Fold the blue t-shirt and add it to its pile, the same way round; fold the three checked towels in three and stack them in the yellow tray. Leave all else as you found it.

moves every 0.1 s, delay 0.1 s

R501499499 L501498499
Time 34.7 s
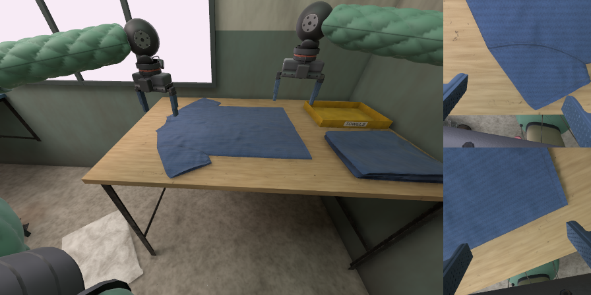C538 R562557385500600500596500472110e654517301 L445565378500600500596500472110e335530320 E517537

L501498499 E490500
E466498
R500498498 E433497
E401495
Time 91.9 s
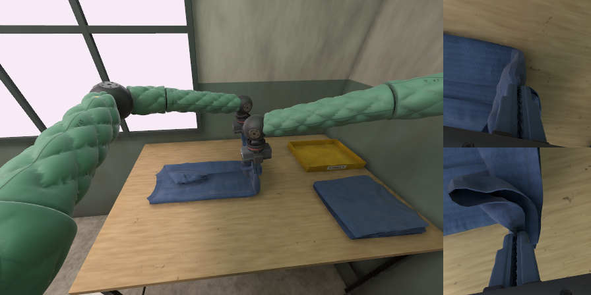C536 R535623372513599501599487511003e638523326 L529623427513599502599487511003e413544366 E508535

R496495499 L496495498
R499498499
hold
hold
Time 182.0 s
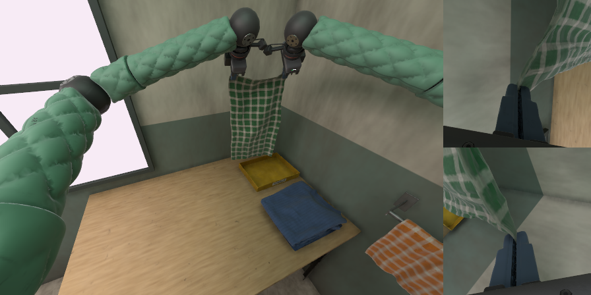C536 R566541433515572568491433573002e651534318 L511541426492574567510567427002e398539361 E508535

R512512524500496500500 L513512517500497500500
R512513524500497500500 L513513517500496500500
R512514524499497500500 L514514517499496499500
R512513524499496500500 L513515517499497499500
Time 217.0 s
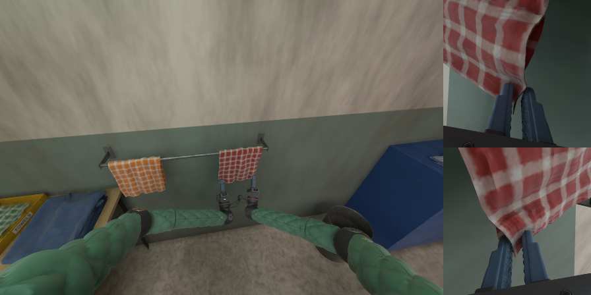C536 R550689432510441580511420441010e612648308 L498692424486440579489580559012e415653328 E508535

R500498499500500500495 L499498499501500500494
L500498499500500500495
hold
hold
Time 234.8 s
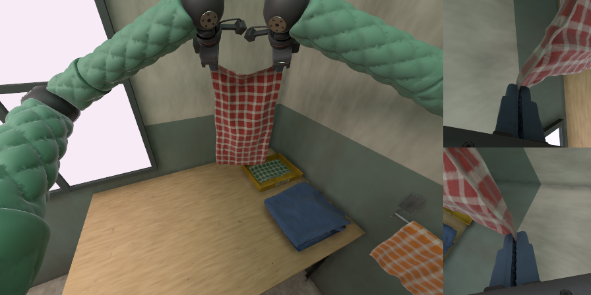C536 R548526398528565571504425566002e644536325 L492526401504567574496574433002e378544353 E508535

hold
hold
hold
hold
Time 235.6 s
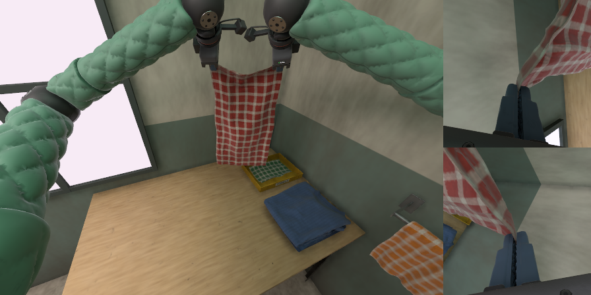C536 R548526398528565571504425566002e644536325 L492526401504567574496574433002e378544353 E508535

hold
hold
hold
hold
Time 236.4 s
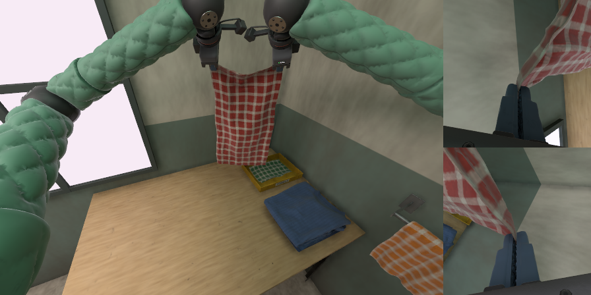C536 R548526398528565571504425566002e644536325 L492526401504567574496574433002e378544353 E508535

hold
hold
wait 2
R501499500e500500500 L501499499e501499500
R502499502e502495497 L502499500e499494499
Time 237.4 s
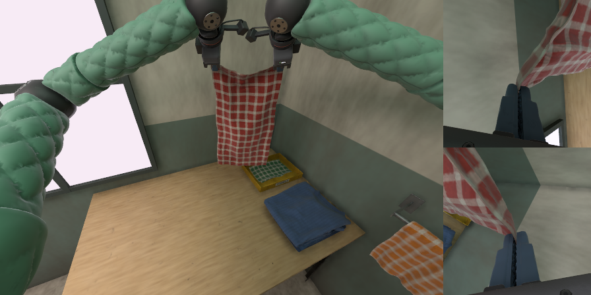C536 R549527400528565571503425567002e646532322 L494527403503568574497574432002e378539353 E508535

R512503517499497500500e506497494 L512503513499497500500
R513505518499497500500e504507498 L513504513499497499500
R515506521498497500500 L513506515499497499500
R515506522498497500500 L514507515499497500500
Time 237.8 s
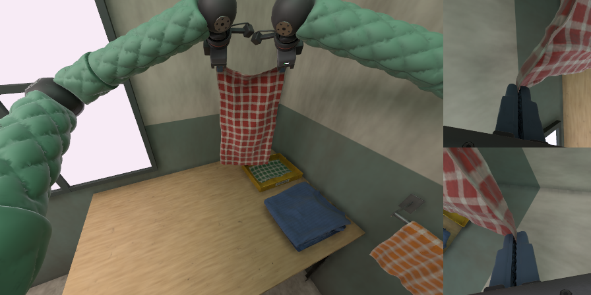C536 R554529408525566571500427568002e649530319 L498529409500569572500572431002e383539355 E508535

R514506522499496500500 L514506516499497500500
R514507522499496499500 L514507515499497500500
R515508522499497499500 L514508515499496500500
R515508522499497500500 L514509515499496499500
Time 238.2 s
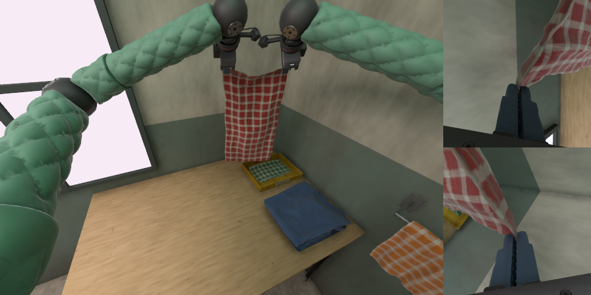C536 R560532418522568570496429570002e651533318 L504532416497570571503571430002e390540358 E508535

R514509522499496500500 L515509516499497499500
R514510523499497500500 L514510516499497500500
R514511523499497500500e496519508 L514510516499497500500
R514511523499496500500e495516508 L514510516499496499500
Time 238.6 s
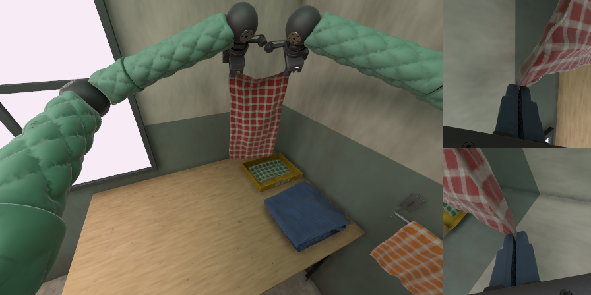C536 R567537428519569570493430571002e652537318 L510537423494572569507570428002e398541362 E508535

R513511523499496499500e495513507 L514511516499496499500
R514510522499497499500 L514512516499497500500
R513511522499497500500 L514511515499497500500
R513512523499497500500 L514512515498497500500
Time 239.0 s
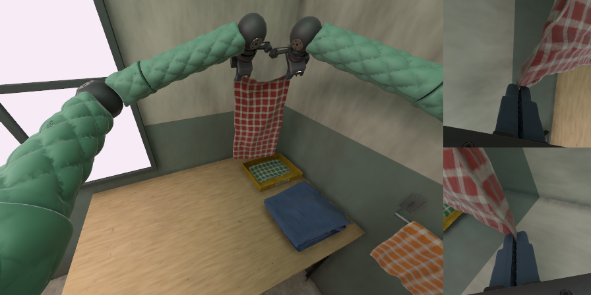C536 R573543439516571569489432572002e652542318 L516543431490573567511568428002e406543364 E508535

R513512523499497500500 L514512516499497499500e525505506
R513512523499497499500 L514513517499496499500
R513512522499496499500 L514512515499496499500
R513513523499496500500 L514513515499497500500
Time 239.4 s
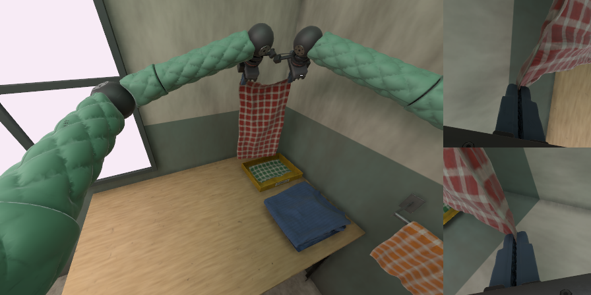C536 R579549450513572568485434573002e651546320 L523549439487575565515566427002e415544366 E508535

R513512523499497500500 L514512516499497500500
R513512523499497499500 L514513516499497499500
R513513523498497499500e486507512 L514514516499496499500
R513514523498497499500 L514515515498496499500
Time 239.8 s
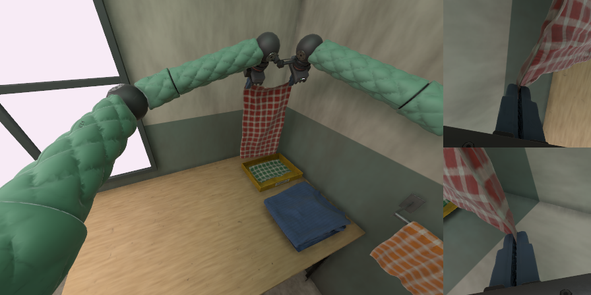C536 R585555460510574567481435574002e649549322 L530555446484576563519565426002e424547368 E508535

R514515523499496499500 L515516516498496499500
R513517523499496499500 L515516515499497500500
R513518524499497499500 L516518516499497500500
R513518523499497499500 L516518516499496499500
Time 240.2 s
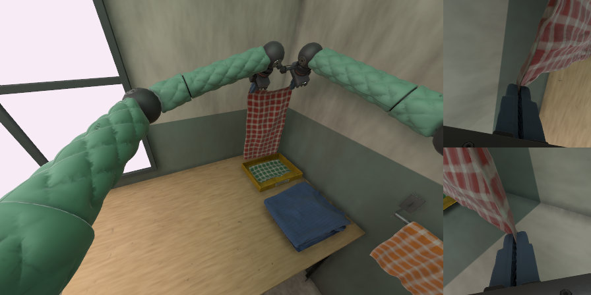C536 R592563471507575565476438575002e645551325 L536563454481578560523562425002e434550369 E508535

R513519522499497499500 L515519515498496499500
R511518520499497499500 L514519514498497499500
R510515518499497499500 L512517512499497499500
R508512515499497499500 L509513509500497499500
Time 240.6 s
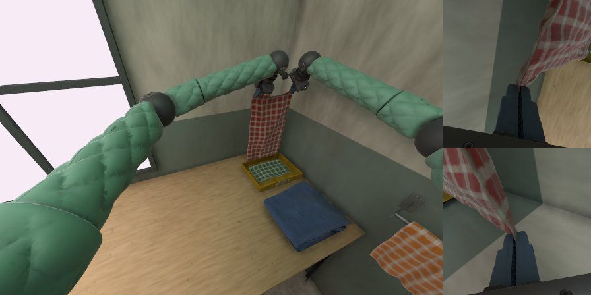C536 R598572481505577564472440575002e640555329 L543572461478580556528560425002e446553369 E508535

R506510512 L507510507500498499500
R505508508500499499500 L506507505499499499500e528503498
R502504505500499499500 L504504503499499500500
R501502503e481501513 L502502502500499500500
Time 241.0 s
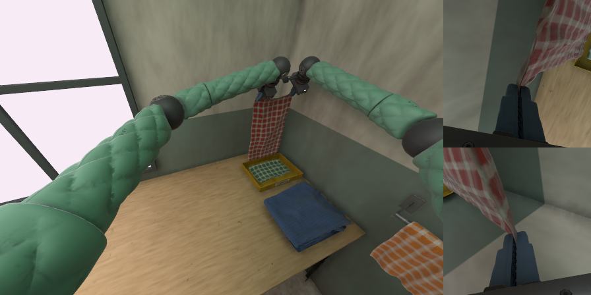C536 R601577487504578563469441575002e636557331 L547577465477581554531559425002e452554368 E508535

L500500500
R499498499
hold
hold
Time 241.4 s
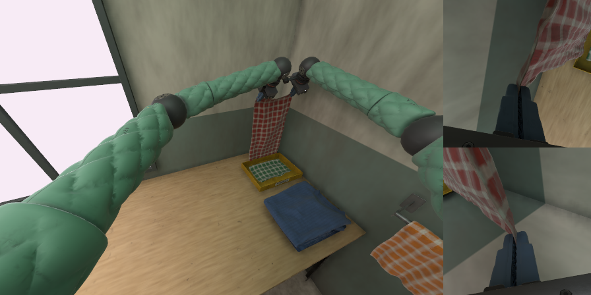C536 R602578488504578563469441575002e635556332 L548578466477581554531559426002e454554368 E508535

hold
hold
R498498499 L498498499
R496497499 L496498499
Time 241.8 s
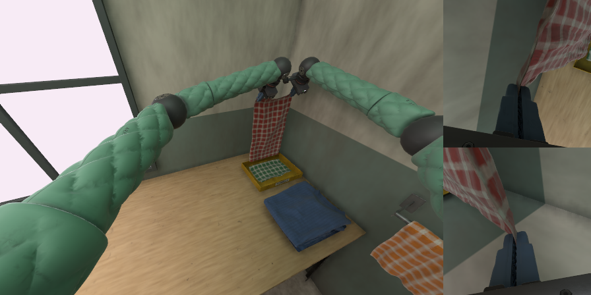C536 R602578489504578563469441575002e635556332 L548578466477581554531559426002e454554368 E508535

R495497499 L495498499
R496497499
hold
hold
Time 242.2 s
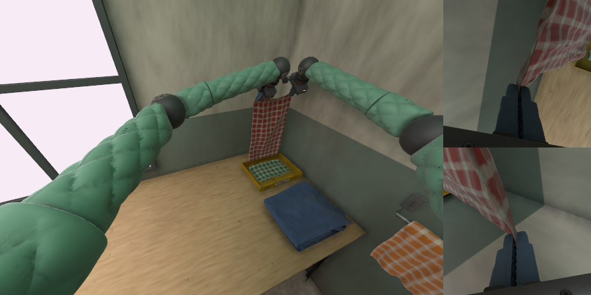C536 R601578489504578563469441575002e634556332 L547578466477581554531559426002e453554368 E508535

hold
hold
hold
hold
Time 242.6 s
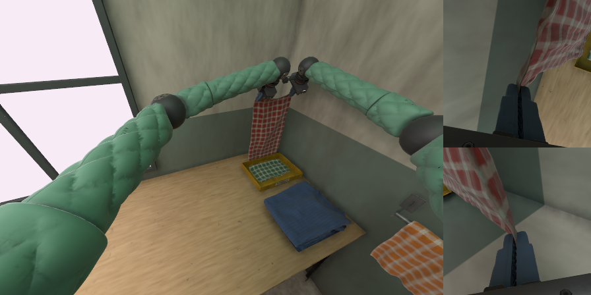C536 R601578489504578563469441575002e634556332 L547578466477581554531559426002e453554368 E508535

hold
hold
hold
hold
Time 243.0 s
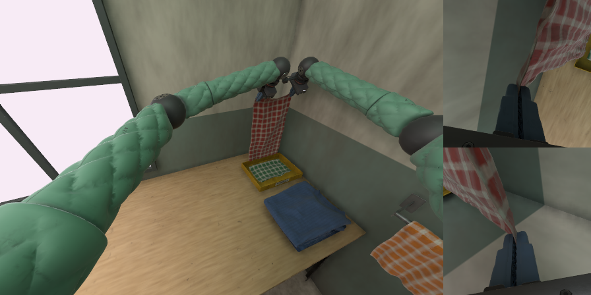C536 R601578489504578563469441575002e634556332 L547578466477581554531559426002e453554368 E508535

hold
hold
hold
hold
hold
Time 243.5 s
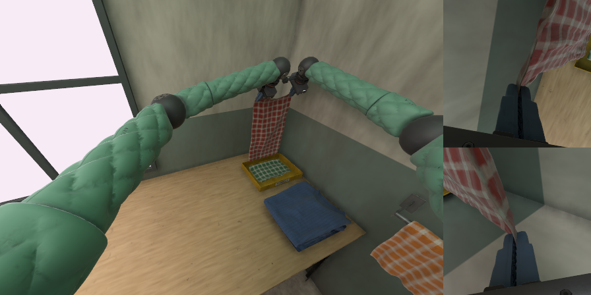C536 R601578489504578563469441575002e634556332 L547578466477581554531559426002e453554368 E508535

hold
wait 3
R499500498 L499501498
R500504498 L500504498
R501509497499500499500 L502509497499500499500
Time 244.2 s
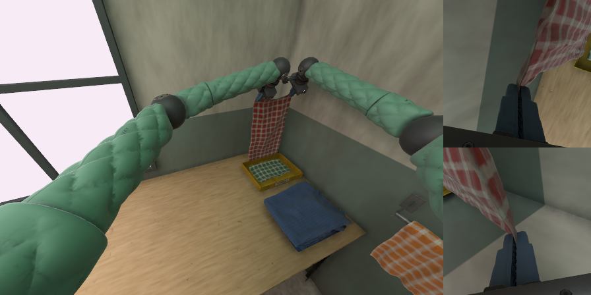C536 R601578489504578563469441575002e634556332 L547578466477581554531559426002e453554368 E508535

R502513496 L503513496
R502515493499500499500 L503517493499500499500
R503516490 L503518490
R502515488500500499500 L503516488
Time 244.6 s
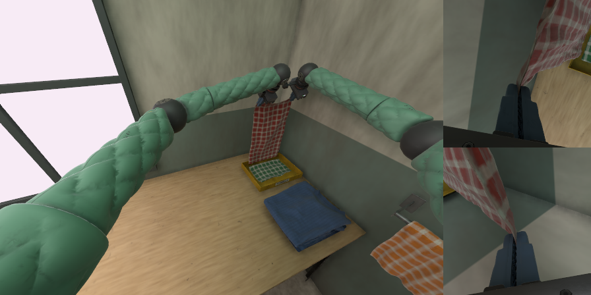C536 R603585487505579562468443575002e636559331 L549585464478582553532558425002e454558368 E508535

R503514486 L503514486499500500500
R504511484 L504512484
R505507482499500500500 L505508482498500499500e512507499
R506506480498500499500 L507506480
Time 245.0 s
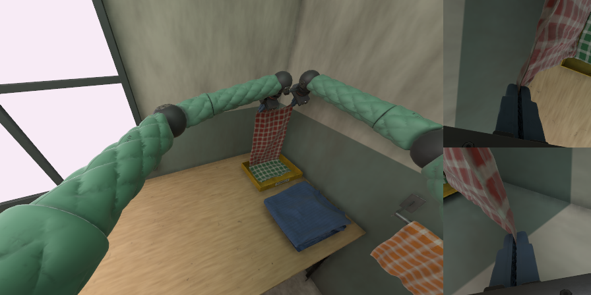C536 R605591481505578562468443575002e642563327 L551592459478582552532557424002e453562368 E508535

R506505479498500499500 L507504479498500499500
R506507479498500499500 L506507479498500499500
R506507481498500500500e504504496 L506507481
R505508482498500500500e503504497 L505509482498500499500
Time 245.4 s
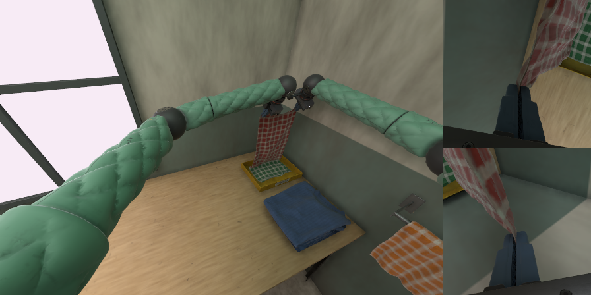C536 R608595473506580560467445577002e648565322 L555595451479584550532555423002e452565369 E508535

R505507483 L505509483
R505510482499500499500 L505510482
R505510483499500499500 L505511482499500500500
R505511484 L505511483
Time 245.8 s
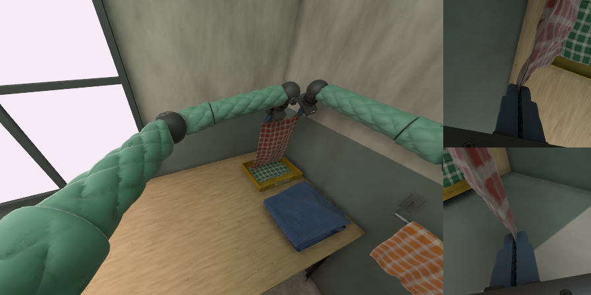C536 R611600466507581558467447578002e654566316 L558600444480585549533553422002e452569368 E508535

R504512484499500500500 L505512484499500499500
R504513484498500500500 L505513484499499499500
R505513485 L504514485498499499500
R504514485499499499500 L504515485
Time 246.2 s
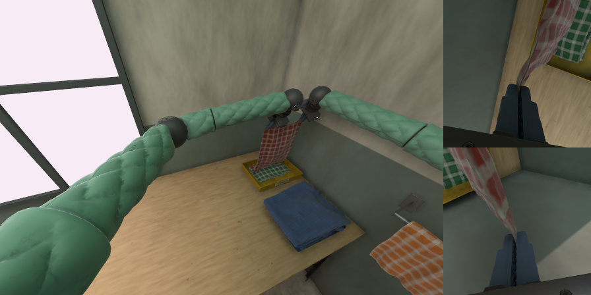C536 R614606460507582557467448579002e658569312 L560606438480586548534552421002e452573368 E508535

R504515485499500499500 L504515485
R503515486 L504515486499501500500
R502513489499500500500 L503514488
R502510492 L501510492499500499500e508507498
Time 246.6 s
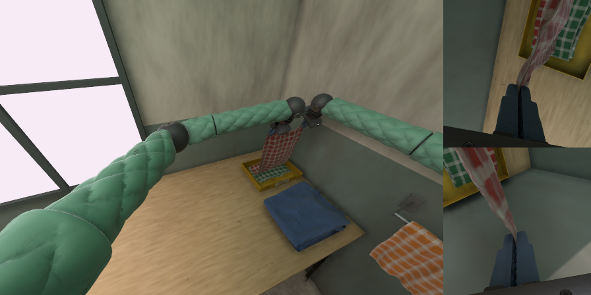C536 R616613455508583556467449579002e662572307 L563613432480586546533550420002e453578368 E508535

R500506494 L500506494
R499502496 L499501497
hold
hold
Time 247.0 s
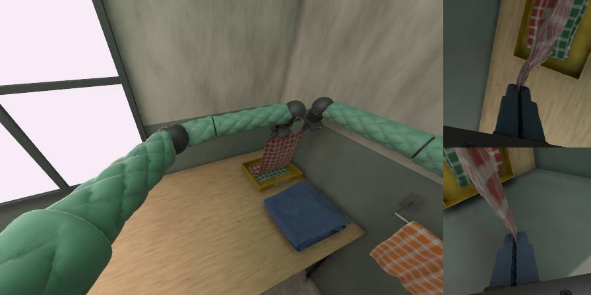C536 R617616453508583555466450580002e663573306 L563616431481587546534550420002e452580367 E508535

hold
hold
hold
hold
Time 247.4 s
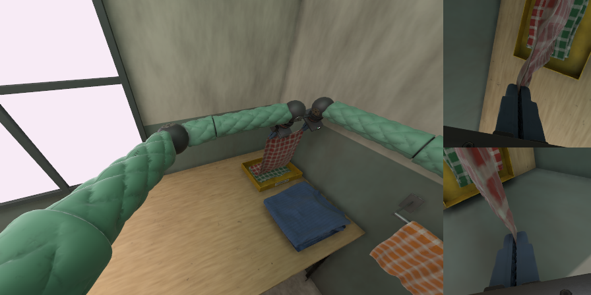C536 R617616453508583555466450580002e663573306 L563616431481587546534550420002e452580367 E508535

hold
hold
hold
hold
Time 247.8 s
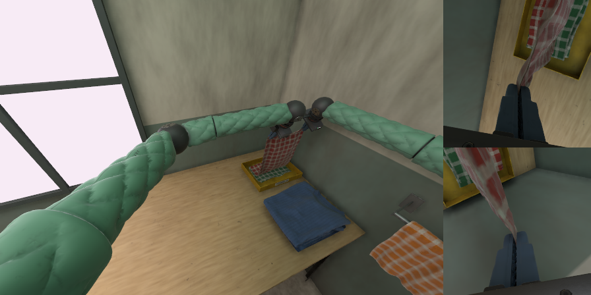C536 R617616453508583555466450580002e663573306 L563616431481587546534550420002e452580367 E508535

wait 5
R498500500 L499501500
R498503501500500499500 L499504501
R498508503 L498508503
R498511505e488507513 L498511505
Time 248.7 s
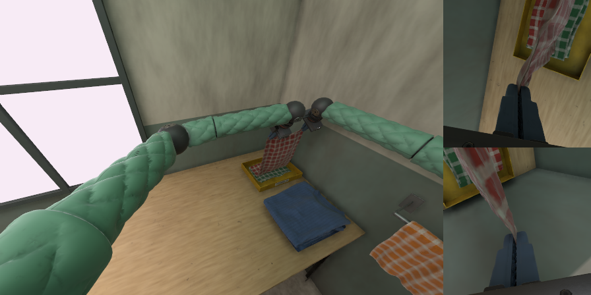C536 R617617454508583555466450580002e663574306 L563617431481587546534550420002e453580367 E508535

R498514507e487507514 L497514507
R497515509 L497516508
R496515509 L496516509
R495514509 L496514509501500500500
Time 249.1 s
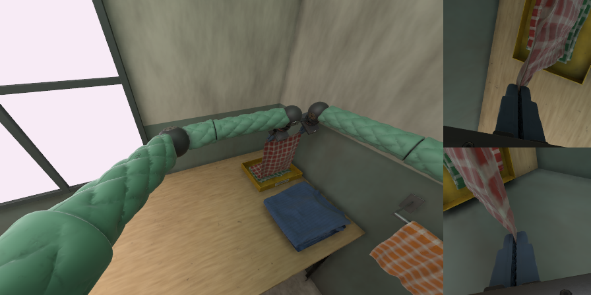C536 R616624457508583555466450580002e661575309 L563624435481587546534550420002e453583367 E508535

R495513509 L494513510
R494512510 L494512510
R493512511 L493512511
R493511512 L493512512
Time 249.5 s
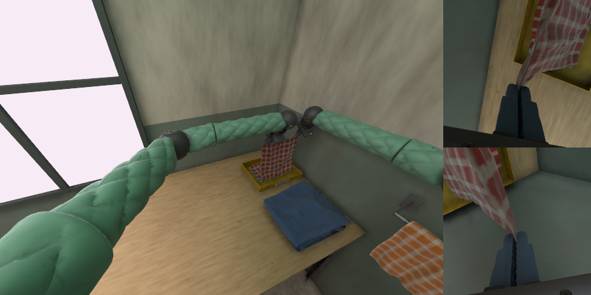C536 R614630462508583555466450580002e656578312 L561630439481586546534550420002e453586366 E508535

R493511513 L493512512
R492510514 L493511513
R493510513 L493510514
R492510514 L493510514
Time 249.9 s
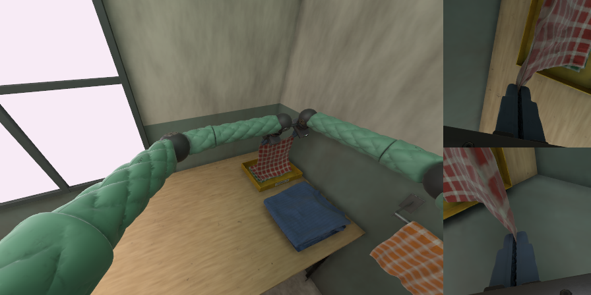C536 R612636468508583555466450580002e651581317 L558636445480586546534550420002e453588366 E508535

R493511514 L492510514e513502498
R492510514 L492510514
R493509513 L492510514
R492509513 L493511513
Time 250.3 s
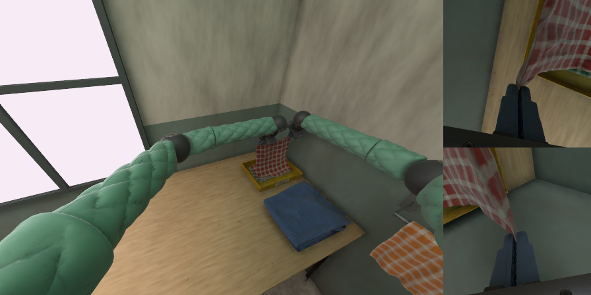C536 R609642474508583555466450580002e644584322 L556641452480586546534550420002e454589365 E508535

R492510514 L493510513
R492511514 L493511514
R492510515 L492511516
R491510516 L491511517
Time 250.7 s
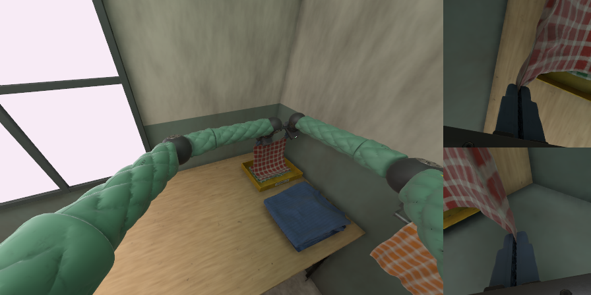C536 R606647481508583555466450580002e637586327 L553647458480586546534550420002e455590365 E508535

R490510517 L491510517
R491510516 L491510516
R491509516 L492510516
R492509514 L492510515
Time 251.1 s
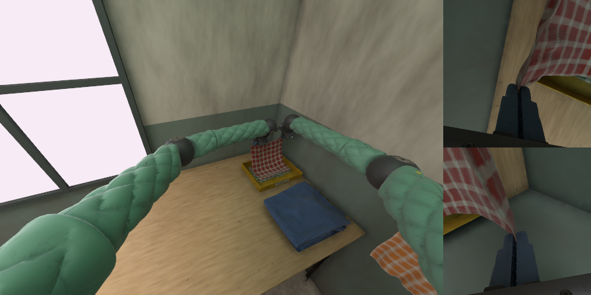C536 R603652488508583555466450580002e626589333 L550652466480586546534550420002e458592364 E508535

R493509512 L493510513
R493510510 L493511512
R494510507 L495512508
R495510504 L496511505
